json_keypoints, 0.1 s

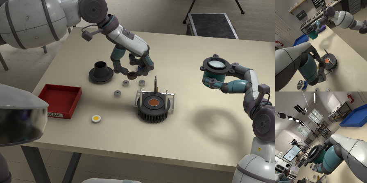R 684 -424 185, 56 80 -20, 82 -58 0, 58, tips 25 18 153, 30 96 154, 5 96 154. L 711 -165 154, 0 0 -100, 1 100 0, 13, tips 25 -34 133, 27 -79 136, 9 -55 83. Base. Camera -39 -234 746, 75 5 -66, 7 -100 0
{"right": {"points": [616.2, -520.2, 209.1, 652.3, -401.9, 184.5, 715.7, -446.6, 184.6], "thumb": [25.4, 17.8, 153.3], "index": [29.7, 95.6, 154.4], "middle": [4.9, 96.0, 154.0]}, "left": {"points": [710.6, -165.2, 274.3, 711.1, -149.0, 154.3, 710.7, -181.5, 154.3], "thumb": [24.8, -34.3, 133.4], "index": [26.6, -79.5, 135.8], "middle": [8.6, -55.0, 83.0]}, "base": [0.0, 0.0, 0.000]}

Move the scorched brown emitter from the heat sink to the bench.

{"right": {"points": [616.4, -520.3, 209.9, 658.4, -406.3, 185.1, 709.6, -442.3, 185.3], "thumb": [28.1, 60.7, 142.2], "index": [29.3, 70.3, 149.3], "middle": [5.9, 81.9, 150.4]}, "left": {"points": [718.3, -112.5, 248.7, 718.1, -98.3, 128.8, 717.8, -126.2, 128.7], "thumb": [24.8, -36.0, 132.2], "index": [26.6, -75.5, 133.8], "middle": [8.6, -55.0, 82.0]}, "base": [0.1, 0.2, 0.000]}
